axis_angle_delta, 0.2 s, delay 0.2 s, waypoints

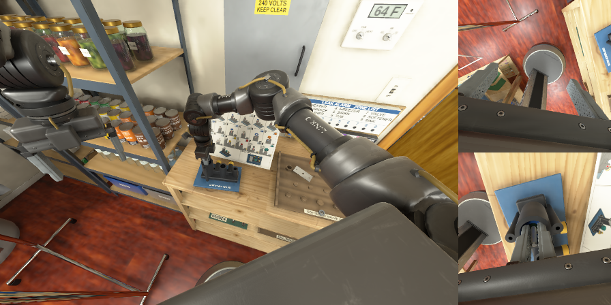R 581 -82 963, 1 0 -100, 87 -49 1, 12. L 429 196 1246, -9 10 -99, 25 -96 -12, 110. Head -20 48. Camera 116 -27 1523, 63 -23 -74, -34 -94 0

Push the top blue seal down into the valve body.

right position: 0.4 0.0 -0.3; rotation: -0.20 0.62 0.76 0.7; gripper: 1.2
left position: 0.6 0.0 -0.2; rotation: 0.02 0.45 0.89 0.7
head: 0.4 0.1
